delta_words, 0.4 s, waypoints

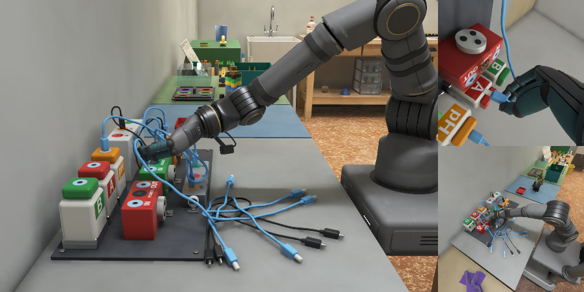R -139 272 743, -92 32 22, -23 1 -97, 7, tips 11 27 105, 19 48 105, 3 46 106. Base. Camera 415, 0 33 94, 100 0 0

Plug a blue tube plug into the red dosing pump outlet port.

R left 2 down 11 near 2 tipnear 1 cw 3 tipright 1 close 7t502513496i499493497m501494497 B500500500
